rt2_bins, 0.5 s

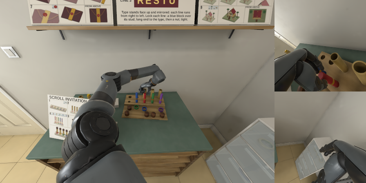R 544 -205 431, 0 0 -100, 100 0 0, 96, tips 17 -13 122, 29 106 123, 6 107 125, -18 107 121. L 554 530 137, -2 0 -100, 39 -92 -1, 26, tips 17 -26 124, 25 -67 125, 6 -69 124, -13 -40 67. Base. Head 52 37. Camera 105 69 636, 49 63 -60, 79 -62 0

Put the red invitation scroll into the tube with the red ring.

0 128 128 128 128 128 128 0 128 128 128 128 128 128 128 128 128 128 128 128 128 128 126 128 128 128 255 129 114 123 127 136 126 128 136 125 128 128 126 128 128 128 128 128
